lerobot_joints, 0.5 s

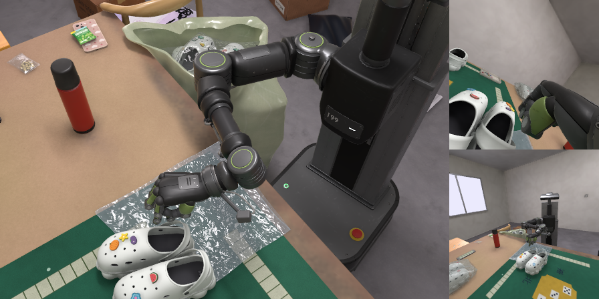R joints 92 37 95 97 23 98 -84, 624 -135 143, 48 -24 -84, 60 -61 52, 0, tips 23 45 76, 21 51 109, 6 50 71, -12 46 64, -27 44 58. Torso joints 478. Camera 878 260 982, -46 -39 -80, -65 76 1
{"j1.pos": 92.0, "j2.pos": 37.3, "j3.pos": 95.2, "j4.pos": 97.1, "j5.pos": 22.9, "j6.pos": 98.3, "j7.pos": -84.2, "grip.pos": 0, "thumb_x.pos": 22.5, "thumb_y.pos": 45.2, "thumb_z.pos": 75.8, "index_x.pos": 21.1, "index_y.pos": 51.5, "index_z.pos": 109.3, "middle_x.pos": 6.2, "middle_y.pos": 49.7, "middle_z.pos": 70.7, "ring_x.pos": -12.3, "ring_y.pos": 45.8, "ring_z.pos": 63.8, "little_x.pos": -26.6, "little_y.pos": 43.7, "little_z.pos": 57.9, "t1.pos": 478.0}

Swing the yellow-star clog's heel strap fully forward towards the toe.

{"j1.pos": 92.1, "j2.pos": 40.3, "j3.pos": 83.9, "j4.pos": 116.4, "j5.pos": 4.4, "j6.pos": 100.6, "j7.pos": -77.9, "grip.pos": 0, "thumb_x.pos": 22.7, "thumb_y.pos": 46.3, "thumb_z.pos": 76.6, "index_x.pos": 20.6, "index_y.pos": 51.9, "index_z.pos": 109.5, "middle_x.pos": 6.2, "middle_y.pos": 49.7, "middle_z.pos": 70.6, "ring_x.pos": -12.4, "ring_y.pos": 45.8, "ring_z.pos": 63.7, "little_x.pos": -27.1, "little_y.pos": 43.8, "little_z.pos": 58.6, "t1.pos": 478.0}
